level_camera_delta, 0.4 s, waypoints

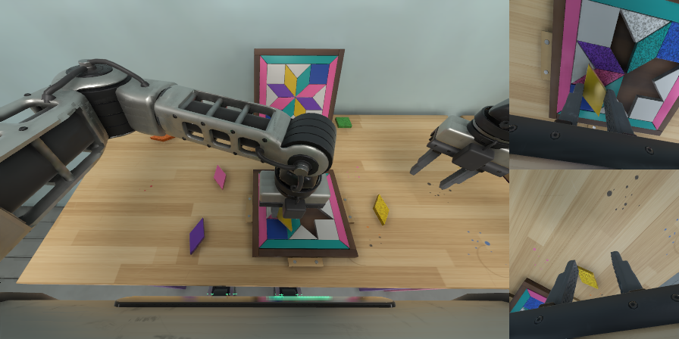R 380 333 217, 0 100 -1, 78 0 -63, 47. L 63 377 153, -1 100 -1, 100 1 -3, 30. Base. Head 0 55. Camera 1286, 0 82 57, 100 0 0

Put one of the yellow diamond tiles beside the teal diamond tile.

R500500500500500500500 L556507490501497499488 B500500500
